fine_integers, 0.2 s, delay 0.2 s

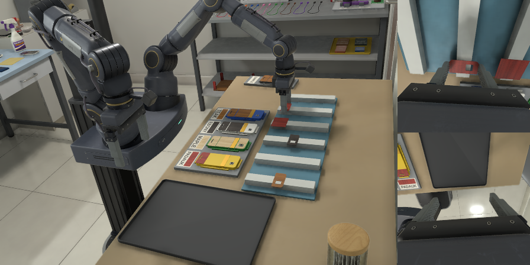R 341 -466 228, 0 0 -100, 1 -100 0, 110. L 578 163 39, 0 0 -100, 0 -100 0, 61. Base. Camera 866 -1118 712, -40 77 -50, 91 38 -14
34050,-46598,22762,31413,113,44,11000,57844,16341,3853,-31394,-68,31,6131,0,0,0

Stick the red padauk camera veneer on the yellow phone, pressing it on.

34037,-46592,22770,31408,113,46,11000,56665,11761,6208,-31403,-68,29,5640,-8,1,3
